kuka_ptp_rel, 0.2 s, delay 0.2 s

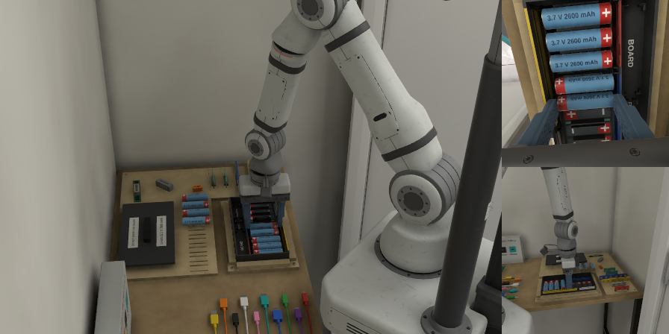R joints -2 33 134 1 13 -132, 430 14 31, 0 0 -100, 73 69 0, 64. Torso joints 527. Base. Camera -361 1096 1102, 50 -65 -56, -79 -61 0

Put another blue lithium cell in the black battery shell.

PTP_REL {A1 0.00, A2 -0.19, A3 0.03, A4 0.03, A5 0.14, A6 -0.04}
GRIP(79.0)
